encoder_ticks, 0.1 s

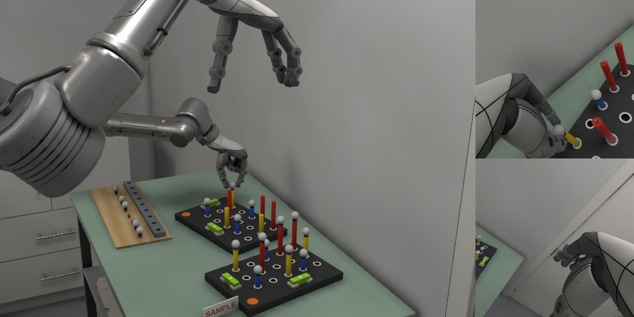R joints 65 91 -20 93 -91 96 -159, 538 -427 564, 0 0 -100, 100 0 0, 104, tips 9 -10 133, 25 112 135, 7 113 135, -11 113 131. L joints 48 38 -49 80 37 -60 41, 786 226 97, 0 0 -100, -99 12 0, 6, tips 16 -34 134, 17 -65 136, 7 -48 68, -11 -46 60. Torso joints 832. Base. Camera 148 -1282 792, 37 86 -36, 92 -40 0
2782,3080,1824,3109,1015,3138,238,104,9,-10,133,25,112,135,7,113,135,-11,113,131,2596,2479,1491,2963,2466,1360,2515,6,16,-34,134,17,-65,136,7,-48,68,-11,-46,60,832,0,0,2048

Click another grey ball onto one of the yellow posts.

2783,3080,1824,3109,1014,3138,238,104,9,-10,133,25,112,135,7,113,135,-11,113,131,2595,2479,1491,2965,2466,1358,2516,7,16,-34,134,17,-66,135,7,-48,68,-11,-46,61,831,0,0,2048
